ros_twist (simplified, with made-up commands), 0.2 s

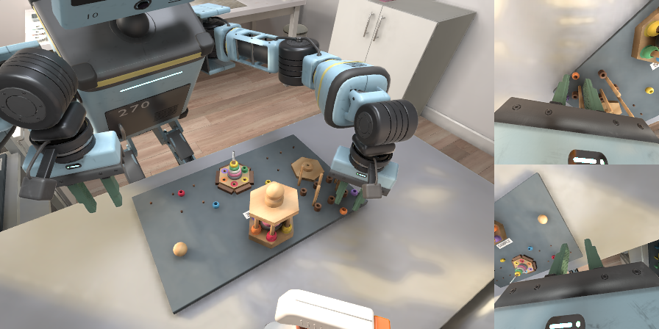R 485 -226 167, 0 0 -100, -34 -94 0, 30. L 703 185 63, -1 -1 -100, -91 -42 1, 27. Base. Camera 850 -210 531, -56 44 -71, 62 79 1

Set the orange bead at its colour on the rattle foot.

right_twist: {linear: {x: 0.000, y: 0.000, z: 0.000}, angular: {x: 0.00, y: 0.00, z: 0.00}}
right_gripper: {position: 0.030}
left_twist: {linear: {x: 0.000, y: 0.001, z: -0.013}, angular: {x: 0.00, y: 0.00, z: 0.00}}
left_gripper: {position: 0.027}
cmd_vel: {linear: {x: 0.000, y: 0.000}, angular: {z: 0.00}}
